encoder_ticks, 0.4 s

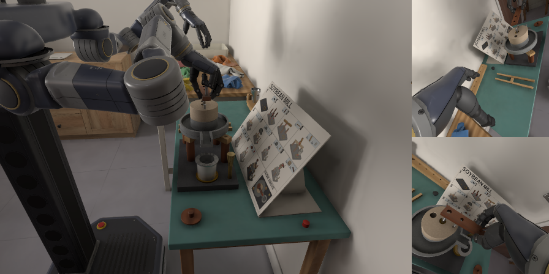R joints 18 95 -72 106 59 -101 79, 464 -12 1033, 4 0 -100, 100 2 4, 20, tips 15 29 124, 24 64 125, 6 64 125, -10 42 56, -22 42 51. L joints 76 87 -47 72 101 -103 -40, 441 449 1099, 0 0 -100, -75 66 0, 96, tips 15 17 120, 21 -107 123, 4 -111 123, -13 -111 120, -28 -108 100. Torso joints 518. Base. Camera 414 -720 1301, 6 86 -51, 100 -7 -1
2256,3127,1230,3253,2725,894,2942,20,15,29,124,24,64,125,6,64,125,-10,42,56,-22,42,51,2914,3043,1517,2868,3193,871,1597,96,15,17,120,21,-107,123,4,-111,123,-13,-111,120,-28,-108,100,518,0,0,2048

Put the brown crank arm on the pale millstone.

2254,3119,1185,3259,2714,918,2979,6,17,52,115,22,52,121,5,53,120,-11,42,56,-22,42,51,2914,3045,1517,2866,3194,870,1597,96,15,17,120,21,-111,121,4,-111,124,-13,-111,119,-28,-109,100,517,0,0,2048
